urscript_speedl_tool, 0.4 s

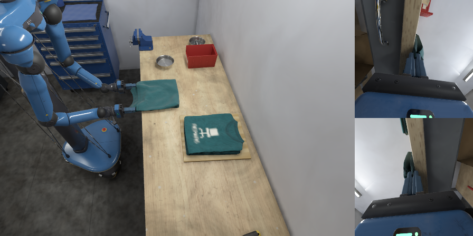R -276 1107 860, 99 1 13, 0 100 -1, 3. L -301 1108 1094, 99 -1 14, -1 -100 0, 5. Base. Camera 1991, 2 81 58, 100 -3 0

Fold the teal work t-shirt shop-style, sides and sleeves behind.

speedl(in_tool([0.000, 0.000, -0.005, 0.00, 0.00, 0.00]), a=5) # right
rq_move(255) # right
speedl(in_tool([0.000, 0.000, -0.002, 0.01, 0.00, 0.00]), a=5) # left
rq_move(237) # left
set_base([0.000, 0.000, 0.000])
